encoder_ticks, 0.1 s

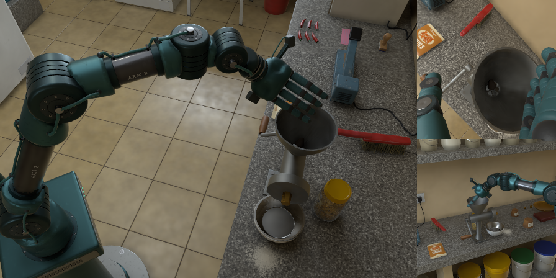R joints 9 24 70 9 38 65, 765 -157 1229, 70 -23 -68, 0 -95 32, 126, tips 0 -73 146, 35 75 146, 12 74 147, -12 71 148, -35 73 149. Camera 282 -603 1867, 28 53 -80, 89 -46 0
2147,2323,2849,2148,2481,2785,126,0,-73,146,35,75,146,12,74,147,-12,71,148,-35,73,149

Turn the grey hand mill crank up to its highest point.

2147,2322,2849,2148,2481,2785,126,0,-76,145,35,74,147,12,74,147,-12,74,147,-35,75,146
